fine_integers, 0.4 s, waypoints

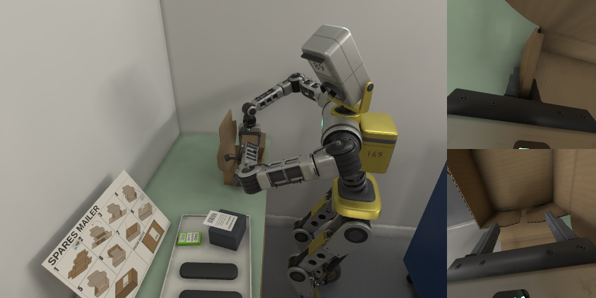R 451 -274 868, -1 0 -100, 100 8 -1, 87. L 467 -23 800, 36 2 -93, 5 -100 0, 9. Base. Camera 155 1002 1641, 28 -81 -52, -95 -30 -5
45109,-27433,86837,-21190,-23052,144,8690,46659,-2340,79975,-30801,-826,-5737,950,0,0,0

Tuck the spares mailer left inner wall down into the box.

45178,-28363,91349,-22633,-21388,-128,5298,46854,-2401,79267,-30729,-826,-5999,889,2,1,1
